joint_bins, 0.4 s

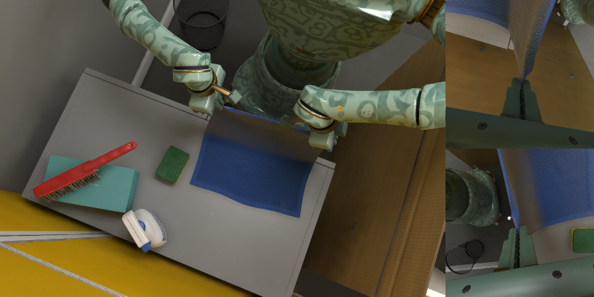R joints 82 50 -64 120 130 -112 10, 430 -164 165, -3 27 -96, 100 8 -1, 3. L joints 134 13 -125 113 144 -98 27, 406 134 164, -4 42 -91, -100 -8 1, 3. Torso joints 267. Camera 722 -45 1134, -19 -7 -98, -37 93 1

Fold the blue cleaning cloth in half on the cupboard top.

125 95 121 70 110 112 107 3 100 122 123 76 114 120 100 3 127
